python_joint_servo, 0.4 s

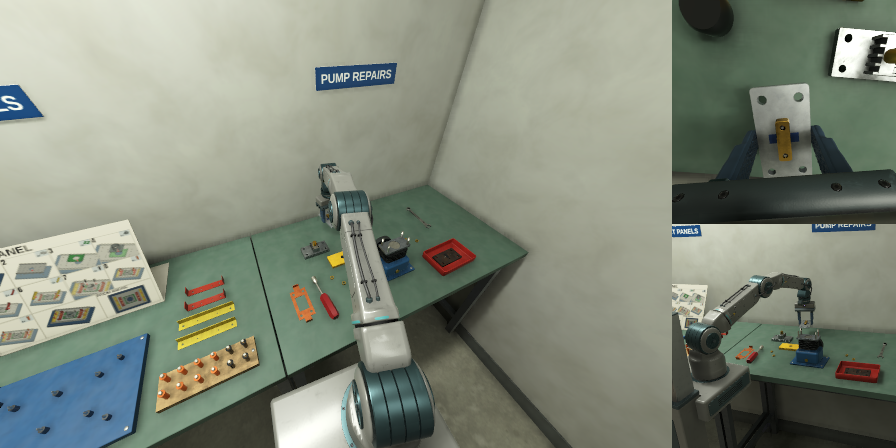R joints 11 66 2 43 -2 72 -24, 754 -127 82, 0 0 -100, -25 97 0, 58. Torso joints 557. Base. Head -20 41. Camera 4 121 727, 71 -26 -66, -35 -94 0
arm.servo_j([0.193, 1.144, 0.039, 0.747, -0.041, 1.253, -0.420])
arm.gripper.move(0.058)
torso.move(0.557)
base.move(0.000, 0.000, 0.000)
head.move(-0.354, 0.715)

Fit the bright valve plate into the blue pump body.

arm.servo_j([0.293, 0.872, 0.105, 1.055, -0.089, 1.223, -0.767])
arm.gripper.move(0.047)
